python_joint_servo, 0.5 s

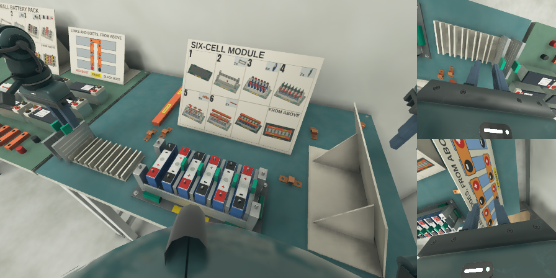R joints 97 93 -76 124 -78 108 -117, 302 -400 232, 0 0 -100, -49 -87 0, 33. L joints 112 51 -122 81 -74 78 0, 526 350 147, 1 -1 -100, 42 91 0, 27. Torso joints 405. Base. Head -5 47. Camera 109 -6 492, 68 -6 -73, -8 -100 0
right.servo_j([1.689, 1.622, -1.318, 2.168, -1.361, 1.879, -2.047])
right.gripper.move(0.033)
left.servo_j([1.960, 0.884, -2.130, 1.414, -1.284, 1.356, -0.001])
left.gripper.move(0.027)
torso.move(0.405)
base.move(0.000, 0.000, 0.000)
head.move(-0.082, 0.824)

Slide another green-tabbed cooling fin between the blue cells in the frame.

left.servo_j([1.919, 0.875, -2.114, 1.248, -1.272, 1.377, -0.148])
